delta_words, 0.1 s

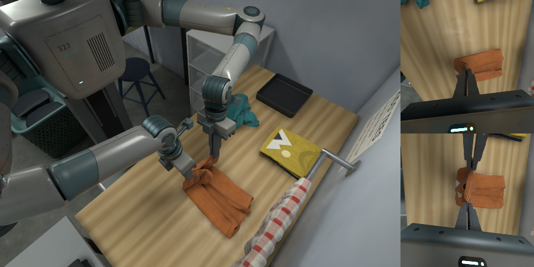R -40 681 309, 24 97 2, 65 -15 -74, 4. L 50 686 394, 2 97 -24, 70 -19 -69, 4. Base. Camera 1608, 0 82 57, 100 0 0

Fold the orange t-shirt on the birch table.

R right 37 down 4 near 36 tipnear 1 tipright 1 close 4 L right 36 down 3 near 34 tipnear 1 tipright 1 close 4 B500500500
